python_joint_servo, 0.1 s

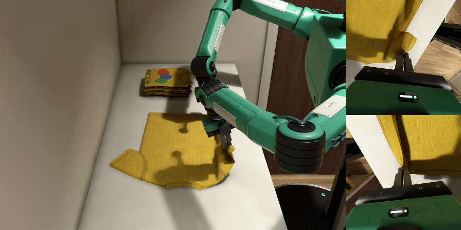R joints 107 15 -123 101 -60 66 -24, 484 -34 39, -28 -2 -96, 96 5 -28, 3. L joints 101 58 -106 120 -73 84 -11, 440 249 94, -26 -9 -96, -91 -32 28, 4. Torso joints 556. Base. Camera 492 1264 862, 11 -83 -54, -99 -12 -1
right.servo_j([1.876, 0.270, -2.150, 1.757, -1.041, 1.146, -0.427])
right.gripper.move(0.003)
left.servo_j([1.758, 1.006, -1.852, 2.090, -1.267, 1.468, -0.200])
left.gripper.move(0.004)
torso.move(0.556)
base.move(0.000, 0.000, 0.000)

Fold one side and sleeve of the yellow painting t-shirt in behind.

right.servo_j([1.855, 0.263, -2.134, 1.704, -0.996, 1.203, -0.479])
right.gripper.move(0.001)
left.servo_j([1.750, 0.962, -1.837, 2.005, -1.218, 1.524, -0.320])
left.gripper.move(0.002)
